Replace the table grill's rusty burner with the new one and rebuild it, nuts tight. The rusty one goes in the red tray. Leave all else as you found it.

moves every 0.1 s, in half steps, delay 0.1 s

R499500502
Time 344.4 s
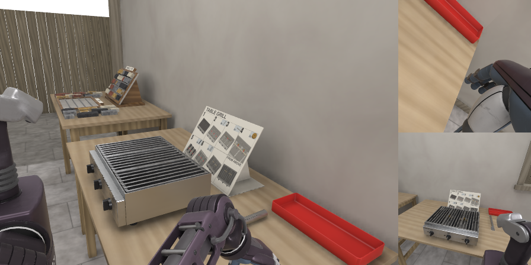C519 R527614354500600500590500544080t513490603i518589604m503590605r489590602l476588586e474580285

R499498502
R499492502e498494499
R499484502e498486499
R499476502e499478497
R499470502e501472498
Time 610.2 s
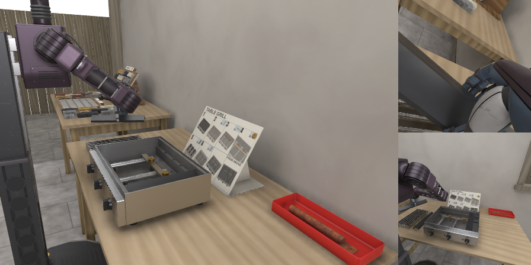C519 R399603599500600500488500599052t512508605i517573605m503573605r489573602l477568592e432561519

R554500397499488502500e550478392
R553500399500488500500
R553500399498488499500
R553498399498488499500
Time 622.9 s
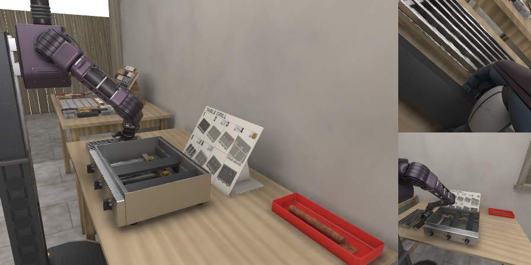C519 R409640575500600499450501587053t513505605i517571605m503571605r490571602l477566592e436564500

hold
Rt500525497i500487499m501491499
hold
hold
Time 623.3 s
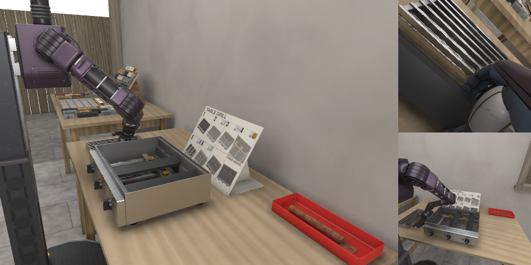C519 R409639575500600500450501587053t513506605i518571605m503571605r489571602l477566592e437563500

hold
R497476501
R497450501
R499424502
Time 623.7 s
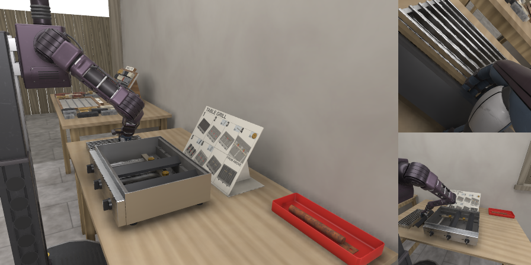C519 R409636575500600500450501587052t513506605i518571605m503571605r489571602l477566592e437563499

R499408502
R499396502
R499390497
R510402476
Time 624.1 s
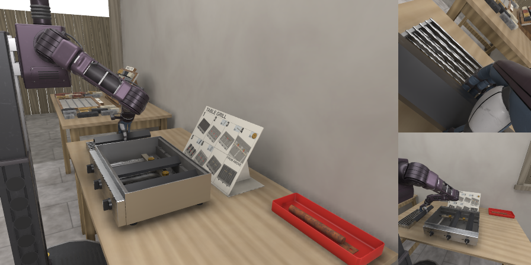C519 R409617575501600500450501587052t513506605i518571605m503571605r489571602l477566592e443556496

R525422452e534444448
R541452426
R550480408
R554496402
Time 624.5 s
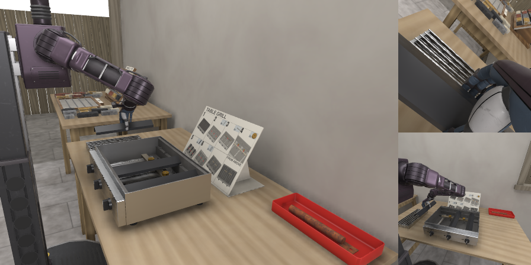C519 R416603563501600500450501587052t513506605i518571605m503571605r489571602l477566592e449546486

R554498402
R554498402499498502500
R553504403
R547524416
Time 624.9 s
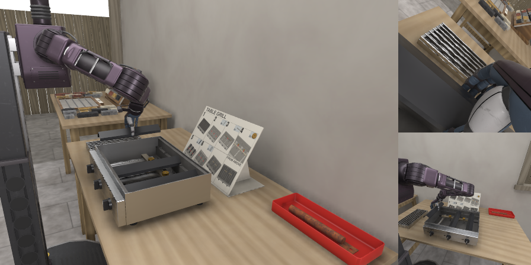C519 R427603543500600500450500586052t513506605i518571605m503571605r489571602l477566592e448538465

R536542435
R520534463
R508514486
hold
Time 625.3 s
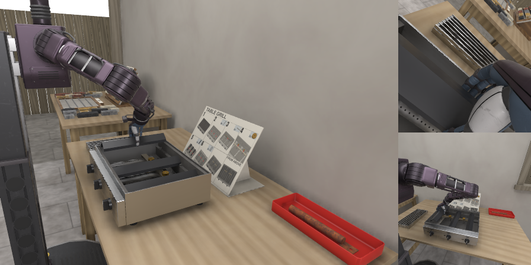C519 R434610531500600500449500586052t513506605i518571605m503571605r489571602l477566592e444536454

hold
hold
R496520502
R498542503
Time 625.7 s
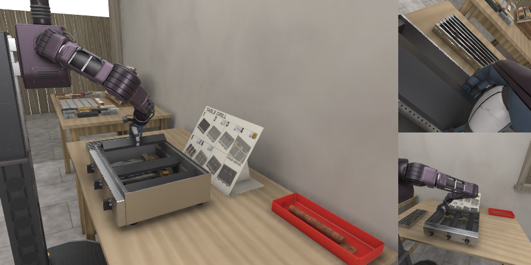C519 R434610531500600500449500586052t513506605i518571605m503571605r489571602l477566592e444536454

R499548502e499520516
R499544502e500516514
R497536501
R497530501
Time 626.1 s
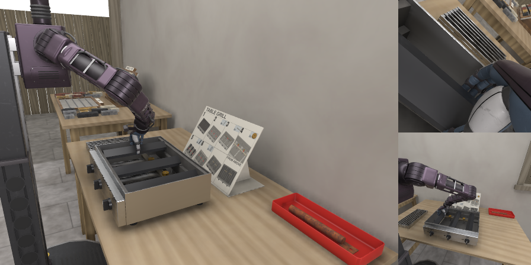C519 R434620531500600500449500586052t513506605i518571605m503571605r489571602l477566592e444540457

R497516501
hold
hold
R500504500498500499500
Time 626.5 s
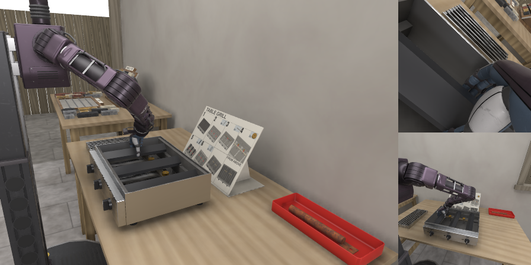C519 R434622531500600500450500586052t513505605i518570605m503570605r489571602l477566592e444542458

R498500499499500497500
R498496499
R498494499
R498502499
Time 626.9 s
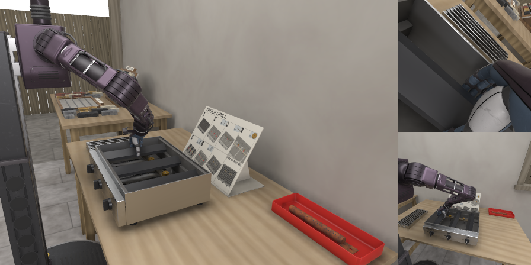C519 R434621531501600500450501586052t513505605i518571605m503571605r489571602l477566592e444541458

R499510502
R498510503
hold
R497506501
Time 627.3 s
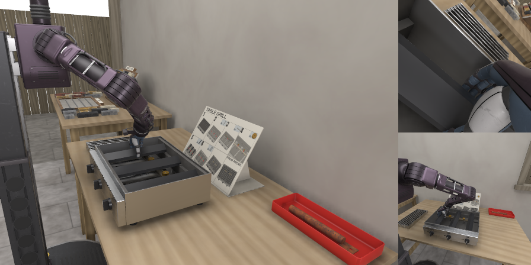C519 R434622531501600500450501586052t513505605i518570605m503571605r489571602l477566592e444542458

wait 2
R498500503500498500500
R498498503
R498502503
R497506501
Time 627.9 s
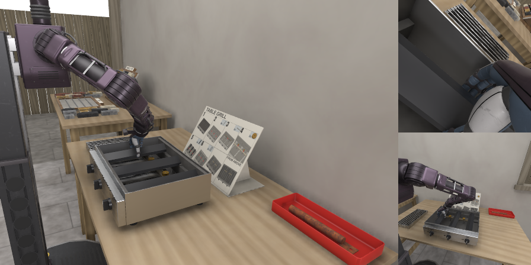C519 R434622531501600500449501586052t513505605i518570605m503571605r489571602l477566592e444542458

R497506501
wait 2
R498500503500498500500
R498498503
R496502502
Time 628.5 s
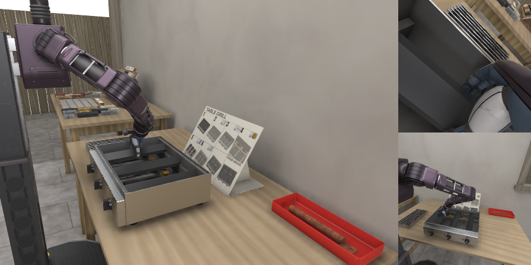C519 R434622531502600500449500586052t513505605i518570605m503571605r489571602l477566592e444542458

R497504501
hold
hold
R499502502t499519498i500490499m500493498r500498500
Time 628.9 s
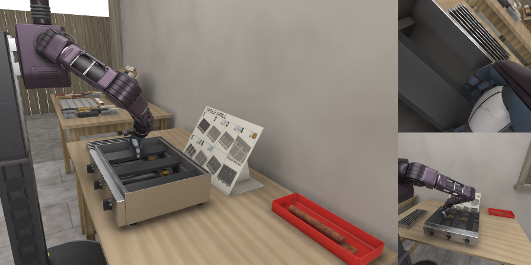C519 R434623531501600500448500586052t513505605i518571605m503571605r489571602l477566592e444543458

Rt500506500i500497500m500498500r500499500
Rt500499500i500501500m500501500r500501500l500501500
Rt500497500i500503500m500503500r500504500l500504500
Rt500496500i500505500m500505500r500506500l500506500
Rt500492500i500510500m500510500r500509500l500512498
R497498501t500495500i500507500m500508500l500510498
